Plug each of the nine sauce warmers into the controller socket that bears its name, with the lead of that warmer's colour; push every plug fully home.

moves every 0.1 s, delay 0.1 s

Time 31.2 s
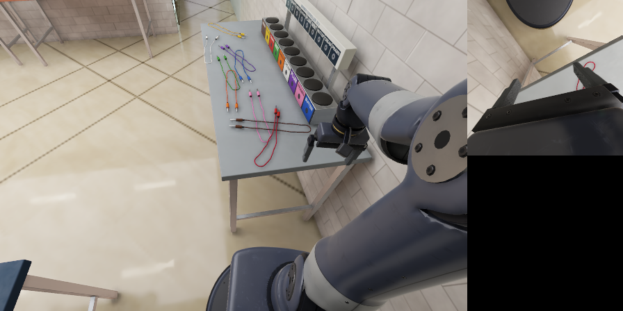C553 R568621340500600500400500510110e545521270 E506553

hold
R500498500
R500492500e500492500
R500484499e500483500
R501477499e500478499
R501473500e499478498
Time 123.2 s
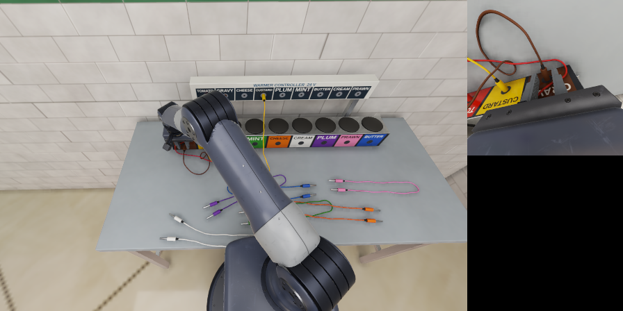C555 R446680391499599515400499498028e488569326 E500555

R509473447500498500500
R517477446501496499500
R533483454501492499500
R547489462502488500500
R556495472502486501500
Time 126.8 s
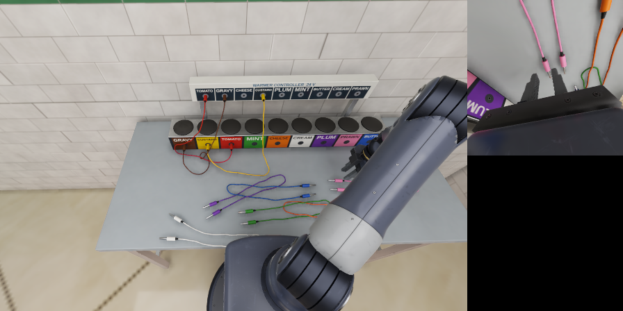C555 R612682357477597500495499400028e589558318 E500555

hold
hold
hold
R499511499501500500500
R497523498
R497526497501501500500
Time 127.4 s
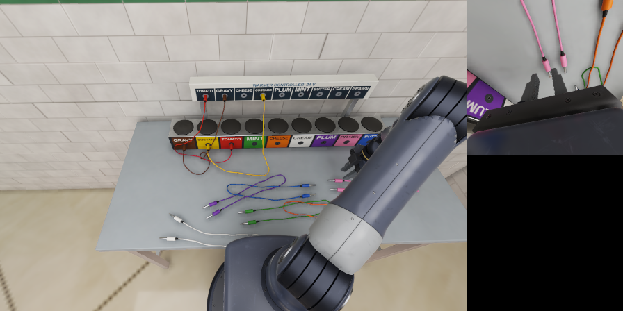C555 R612684357477597501496500400028e590559319 E500555

R499522498
R500516499
R500508500
hold
hold
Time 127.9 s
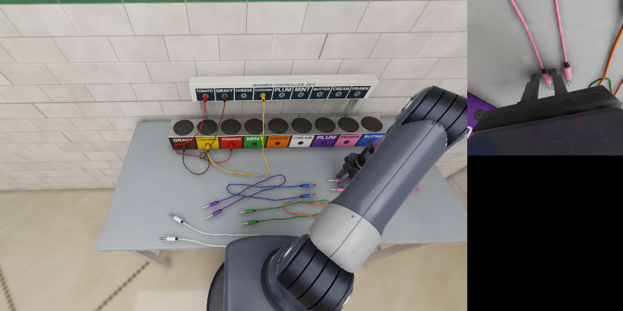C555 R611694357477597502495501400028e592566322 E500555

R499501500500500500472
hold
hold
hold
hold
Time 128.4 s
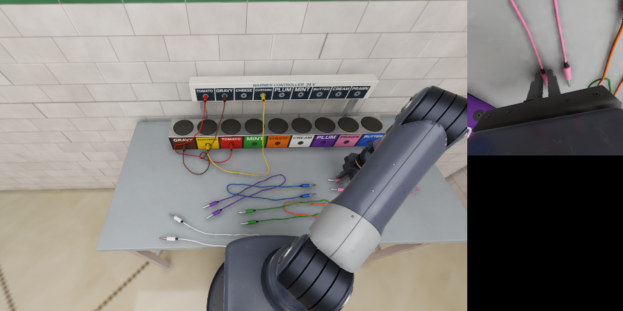C555 R611694357477597501495500400012e592566322 E500555

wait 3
R499487500
R499472500
R500454499
R500443499
R500437499500501500500
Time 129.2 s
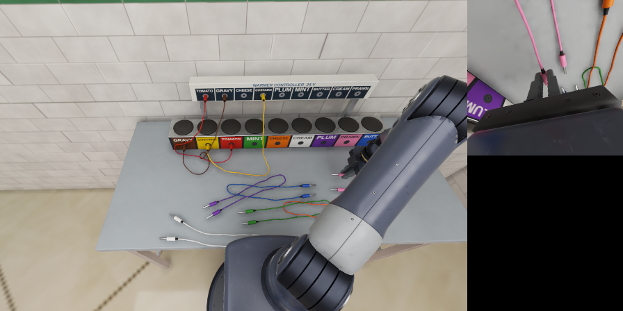C555 R611680357478597502495501400012e589558318 E500555

R500436500500503500500
R501436504501509500500
R502437508502516500500
R503437512503523500500
R505439516504529500500
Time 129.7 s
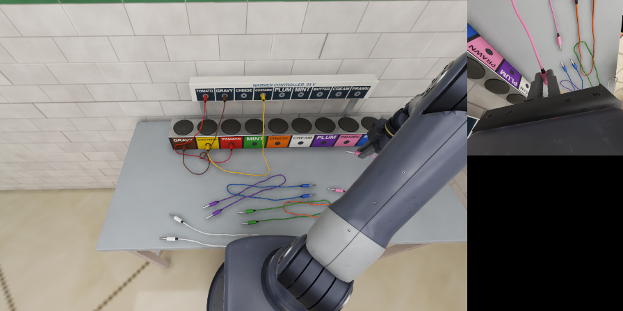C555 R612645359479597508477503403012e578540306 E500555

R509443523506535498500
R513452531508539495500
R518469541509541492500
R521487549509540489500
R522504555508538488500
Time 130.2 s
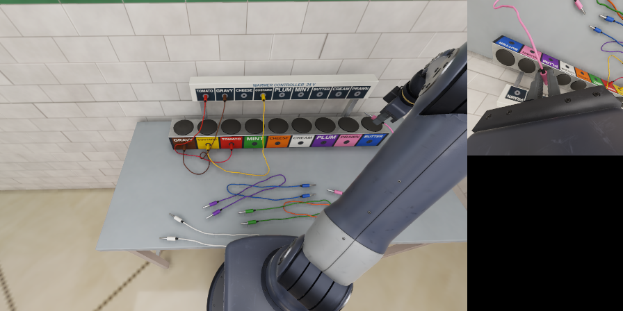C555 R620621377502596529421520442012e569532299 E500555

R521513557506536489500
R515520554503532493500
R509523548501527497500
R504521536500516499500
R501518525500507499500
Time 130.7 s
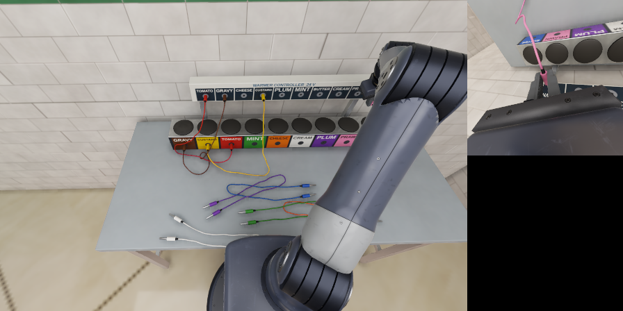C555 R628630406532592524406534496012e570548322 E500555

R499510512
hold
R500499499
hold
hold
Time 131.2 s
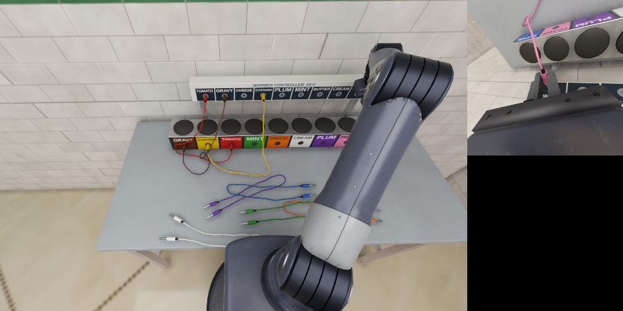C555 R628633410533591524406534498012e571552325 E500555

hold
R500499498
hold
R500499498
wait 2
R500499499
R501502500
R502507503
R503510505
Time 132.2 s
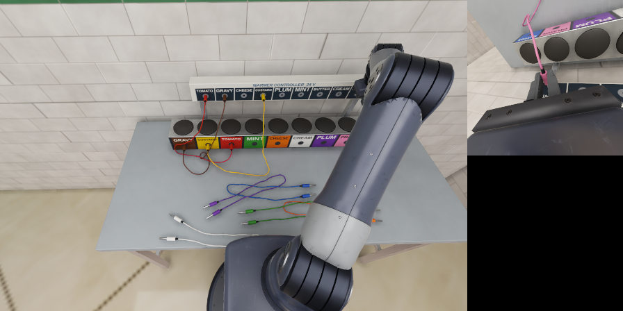C555 R628633409533591524406534498012e571552325 E500555

R503510505
R503508505
R502507504
R501504506
R500501508
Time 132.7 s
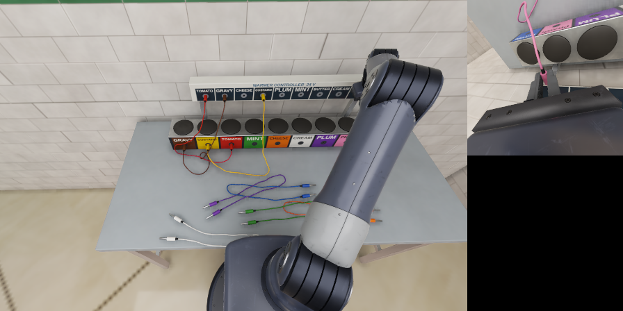C555 R630639412533592523406534498012e573556328 E500555

R499500510
R499498511
R499499511
R499499512501500500500
R499499513502500500500
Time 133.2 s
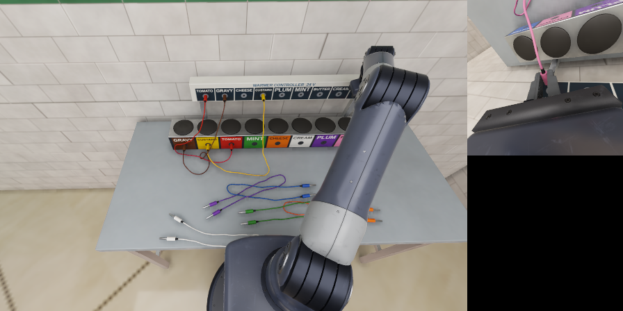C555 R630639418533592524406534498012e573562332 E500555

R500498514
R500498515502499500500
R500498518504499500500
R500498516
R500498513504499499500
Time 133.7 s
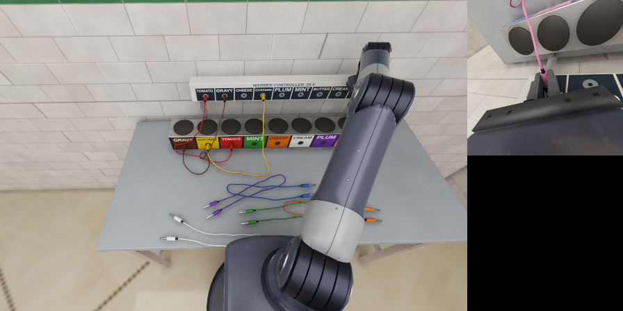C555 R630639425532592524406533498012e574569337 E500555

hold
hold
R500498507
R500498503505499499516
R500498502
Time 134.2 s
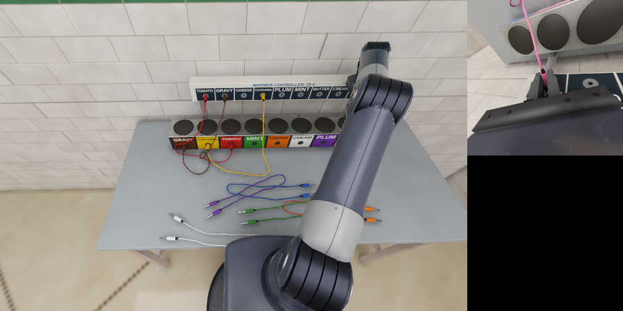C555 R629639425532591526406534498018e573568336 E500555

R500500500502499500500
R501499498
R500497497
R496488494
R492479487501500501500
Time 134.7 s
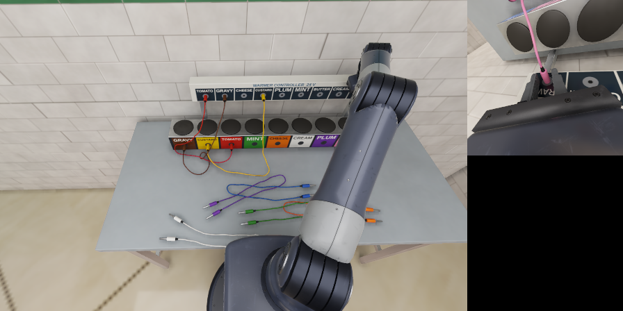C555 R629639425532591527406534498028e573567335 E500555

R492479472500500503500
R494486456499499506500
R494494446499493508500
R491500441498485509500
R488509441495475509500
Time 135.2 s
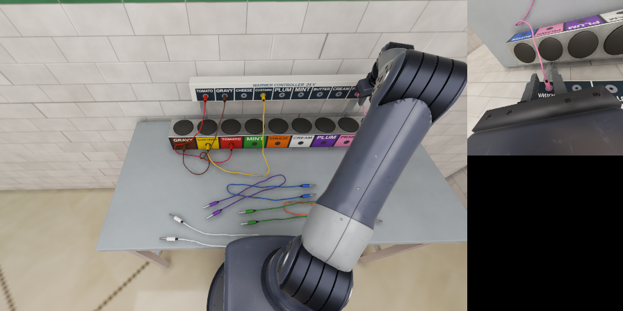C555 R626632404521593529404525490028e572549322 E500555

R485516442493466508500
R484519442492461507500
R485520442491459506500
R486523442491458504500
R486526443491457502500
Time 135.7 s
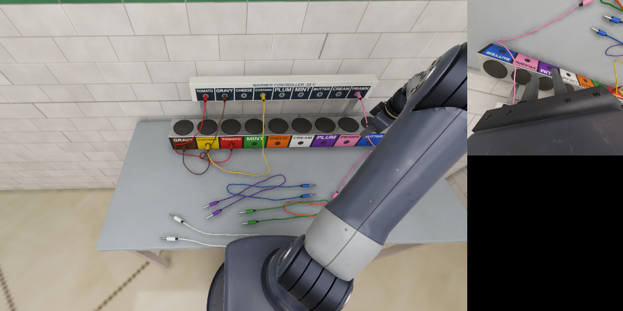C555 R618641373492598519429508430028e575539307 E500555

R488528447493458501500
R490530452495460500500
R492526462498469500500
R494518475499478500500
R498509487499488499500
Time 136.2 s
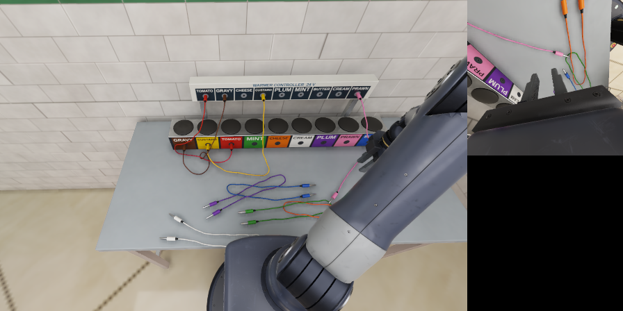C555 R612655349484599502488500401028e578539304 E500555

hold
R500499499500500500500
R499499500
hold
hold
hold
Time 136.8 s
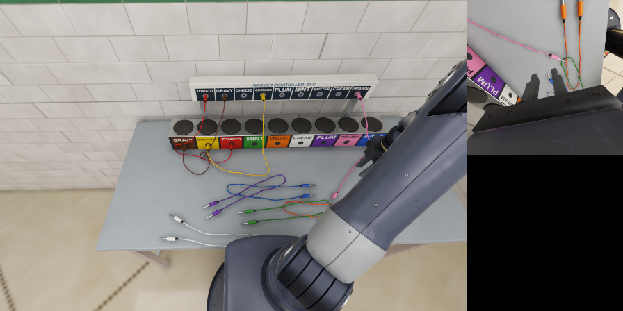C555 R612656347484599501495500400028e578539304 E500555

hold
R500500500
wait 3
R495513496500490500500
R489528492500479500500
R484542489500469499500
R481549487501462499500
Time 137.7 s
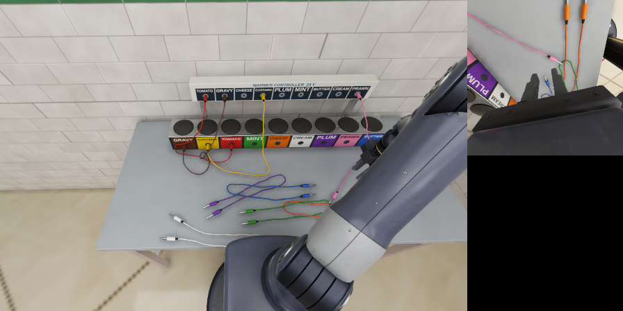C555 R610662345484599498510500400028e579541306 E500555

R483542489500467500500
R488530491500477500500
R494515495501488500500
hold
hold
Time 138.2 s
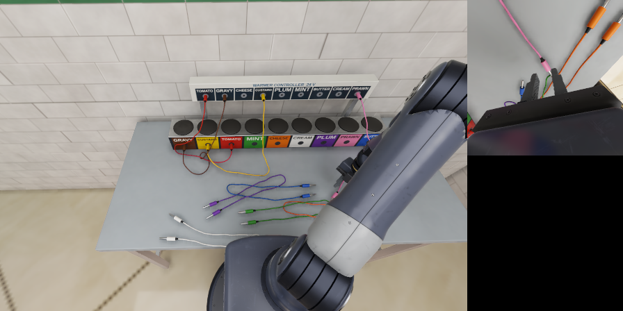C555 R602682340487599491557500418028e583549314 E500555

hold
hold
R499512499499500499500
R498524498
R499527499
R500523499
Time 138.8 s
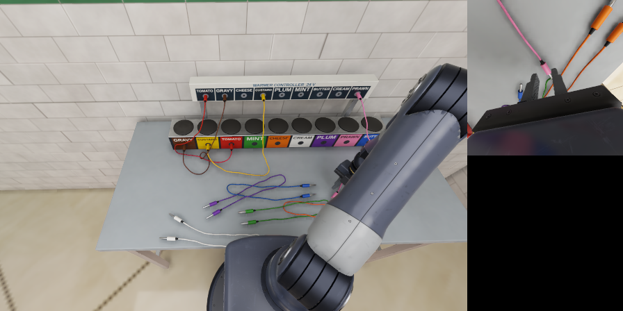C555 R602687340488599491557499418028e584553317 E500555

R500516499
R499508499
R499503500
hold
R500501499500500500472
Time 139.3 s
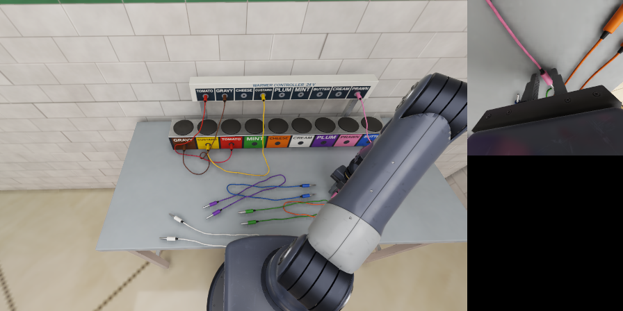C555 R602694340488599491557500418028e587558320 E500555

hold
hold
R500501499
hold
hold
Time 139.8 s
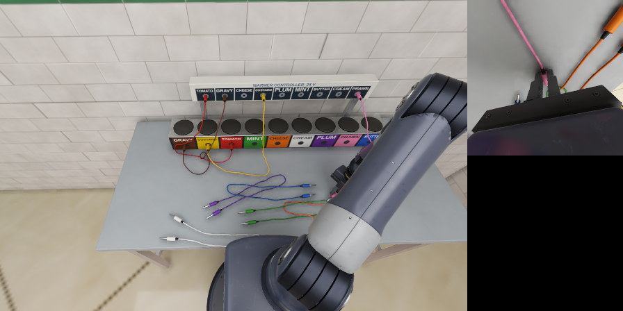C555 R602694340488599491557500418012e587558320 E500555

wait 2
R499488499
R499474499500502500500
R499468500500511500500
R500468501500522500500
R505463505500533500500
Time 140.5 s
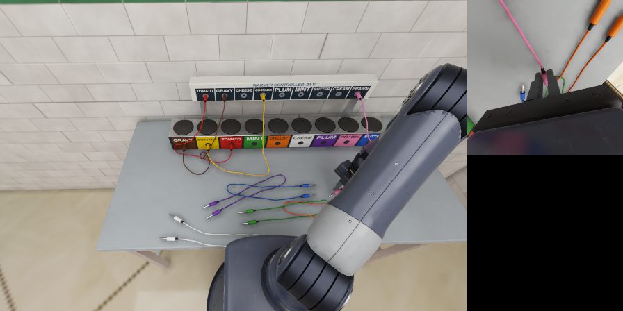C555 R602684340487599493547500412012e584552316 E500555

R510460509500540500500
R516463514500544501500
R522470519500545501500
R528482523500545500500
R531495525500545500500
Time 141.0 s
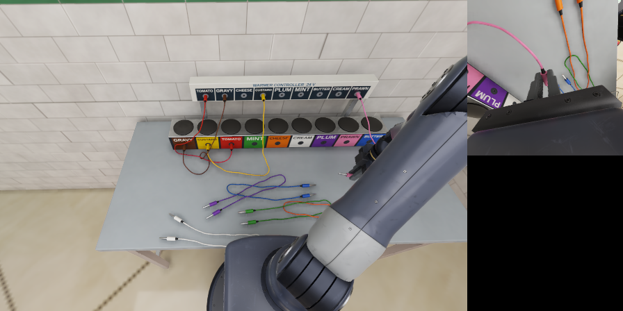C555 R611665348485599504471500404012e580542307 E500555

R533506528501545500500
R533513530501545499500
R528518532500545499500
R522521533500544500500
R516524534501539500500
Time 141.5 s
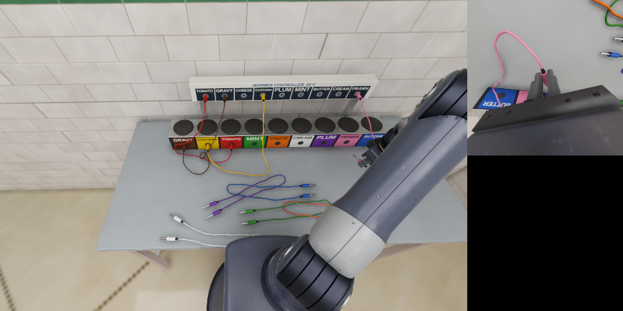C555 R627671364494599513409500458012e587552313 E500555

R510525532501531499500
R505523528500520499500
R501517522500509500500
R500509513
hold
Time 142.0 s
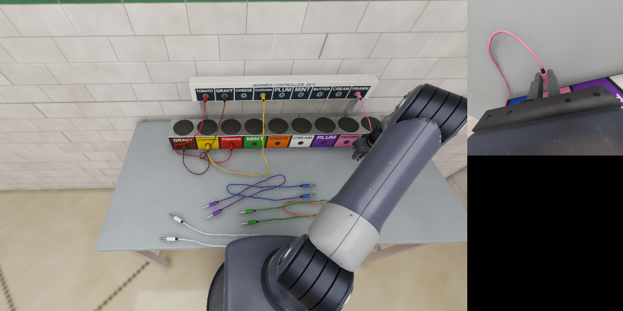C555 R631683379500599515400500498012e590566323 E500555

hold
R499499498
hold
R499500500
R499504506
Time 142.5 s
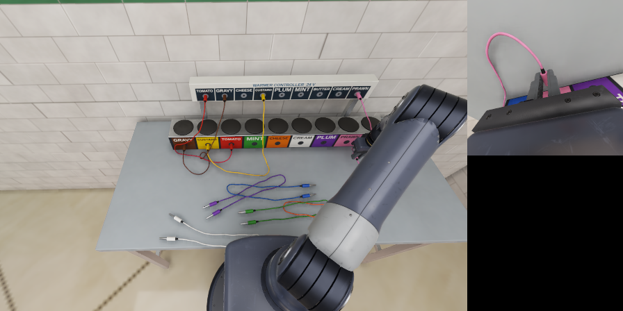C555 R631683379500599515400500498012e590567324 E500555

R498508512
R498509516
R498507515501500500500
R499503514
R499500512
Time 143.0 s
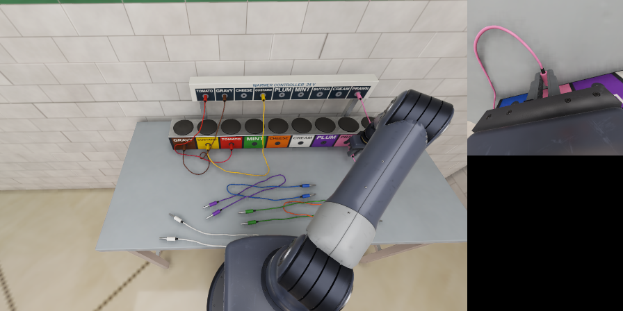C555 R631687386500599515400500498012e590572328 E500555

R499498511
R499499510
R499499511501500500500
R499499513502500500500
R499499514502500500500
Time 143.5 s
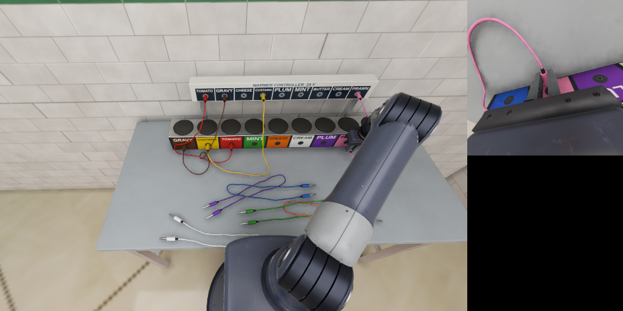C555 R630687393500599516400500498012e590576330 E500555

R499498515502500500500
R499498516503500500500
R499498517504500499500
R499498514504500499500
hold
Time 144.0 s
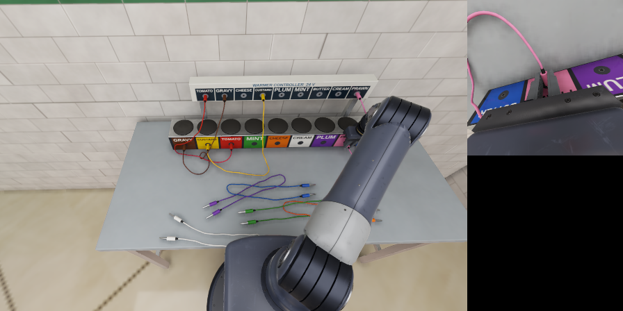C555 R630687398500599517400500498012e589580334 E500555

hold
R500498506
R500498502504500500516
R499498501
R499499501
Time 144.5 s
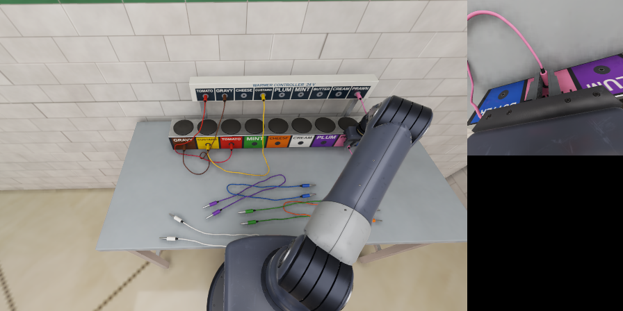C555 R630687398500598518400500498018e589580333 E500555

hold
R500497498
R500486494
R500474486
R501468468
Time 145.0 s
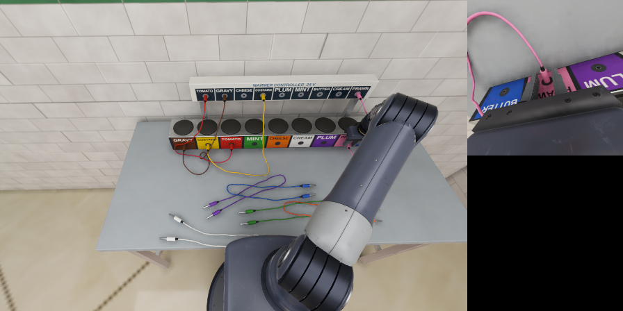C555 R630683397500598520400500498028e589577331 E500555

R499471452
R492474444500496500500
R482477444500492500500
R465483451500486500500
R449490460500479500500
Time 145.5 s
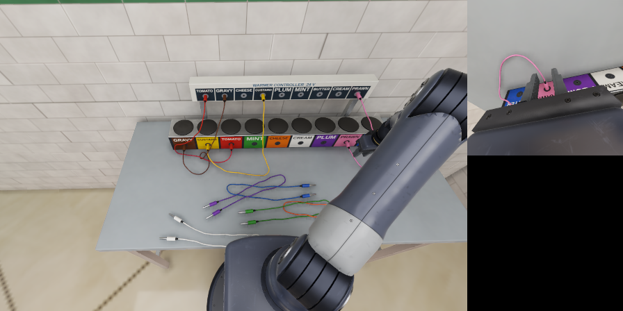C555 R622669369497598521401500486028e584550314 E500555

R441496468501476500500
R438498472501475500500
R436499474500473501500
R435500476500473501500
R434501477500474501500
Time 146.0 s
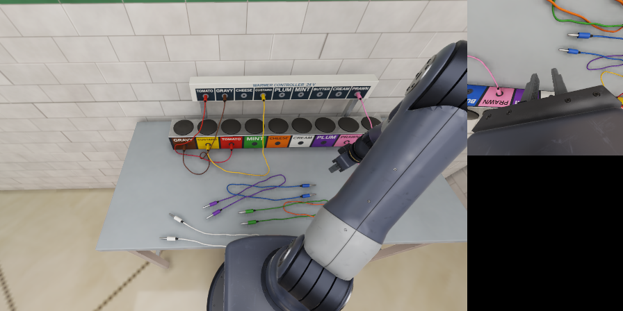C555 R593667355489598519416501446028e573539308 E500555

R434501478500474500500
R435502480500474500500
R435503482500475501500
R434503482499475501500
R435502482499475501500
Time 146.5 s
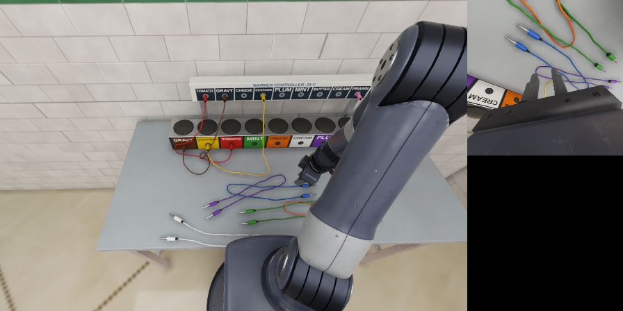C555 R557668343481598512450501413028e558533307 E500555

R435502482500474501500
R436502482500475501500
R434503481500474501500
R435503482500474501500
R435506482500474501500
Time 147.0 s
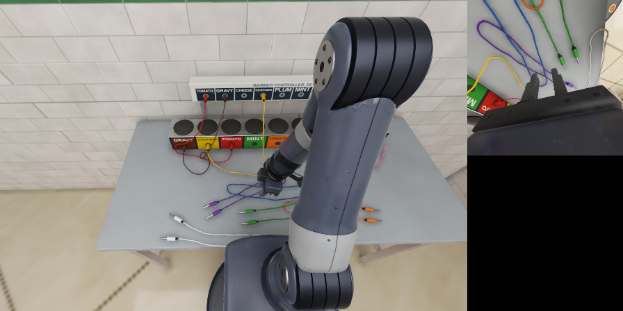C555 R522670333478598501497500400028e538531308 E500555

R436511482500474501500
R439518482500474501500
R444522483500475501500
R457520487500481501500
R471517491499487501500
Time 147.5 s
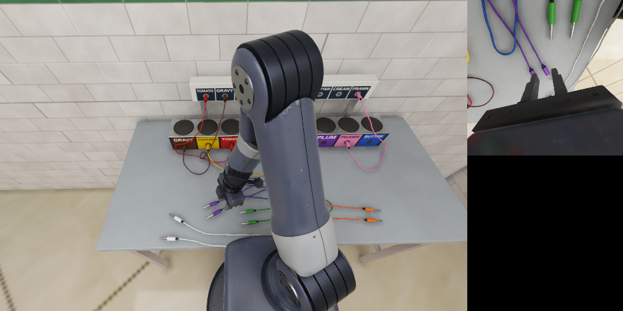C555 R489679323481598490545500411028e510539312 E500555

R486509496499493501500
hold
R500500500
hold
R501502500
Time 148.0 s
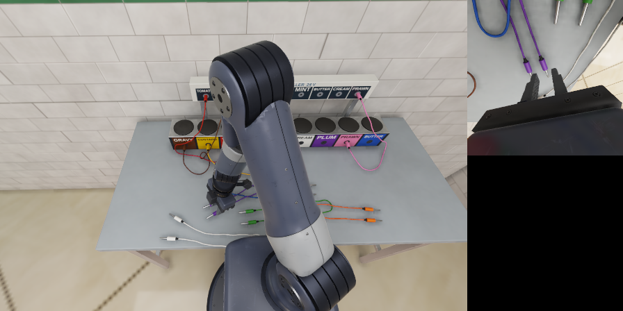C555 R485682322481597488551500414028e506542313 E500555

R501511502501499500500
R500521503501497500500
R500524502
R501522501
R501515500
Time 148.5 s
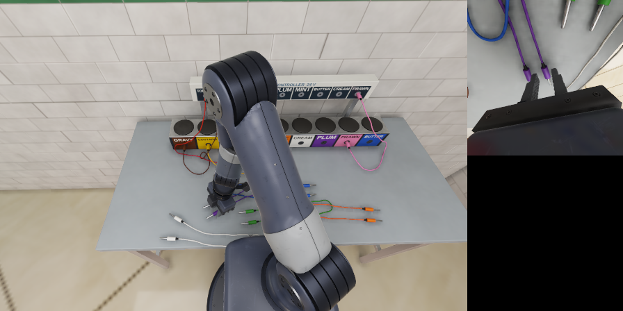C555 R485692323481598488553500415028e502551321 E500555

R501508500
hold
hold
R501502500500500500472
hold
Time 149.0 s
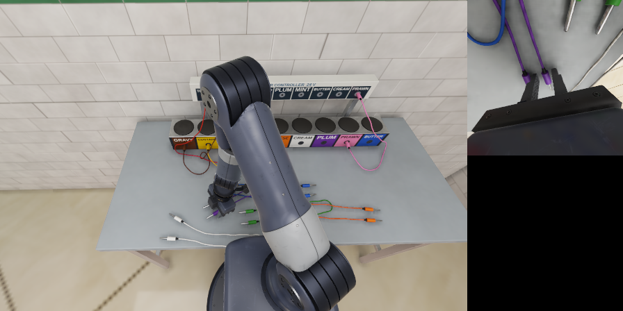C555 R485694323481598488553500415028e501552322 E500555

hold
R499502502
hold
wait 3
R499489502
R499473501
